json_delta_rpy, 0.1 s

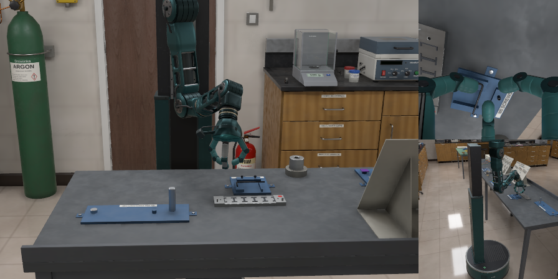R 393 160 75, 0 1 -100, -99 17 1, 31, tips 0 -24 136, 21 12 136, -21 12 136. Base. Camera 1927 93 640, -96 1 -30, 0 100 0

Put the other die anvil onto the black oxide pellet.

{"arm": {"position": {"x": 10.5, "y": -20.9, "z": -0.6}, "rotation": {"roll": 0.0, "pitch": 0.3, "yaw": -2.9}}}
